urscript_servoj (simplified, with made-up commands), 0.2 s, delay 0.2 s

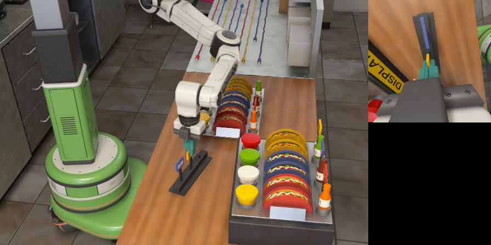R joints 40 74 85 71 -73 -89 8, 439 -557 923, -1 0 -100, -88 47 0, 4. Torso joints 460. Base. Camera 440 -1820 1917, -1 82 -57, 100 -2 -4
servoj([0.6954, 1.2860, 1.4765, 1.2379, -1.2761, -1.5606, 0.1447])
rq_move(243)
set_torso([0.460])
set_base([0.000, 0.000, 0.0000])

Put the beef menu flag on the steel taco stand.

servoj([0.6566, 1.3562, 1.4604, 1.3147, -1.3363, -1.6159, 0.1074])
rq_move(254)
set_torso([0.459])
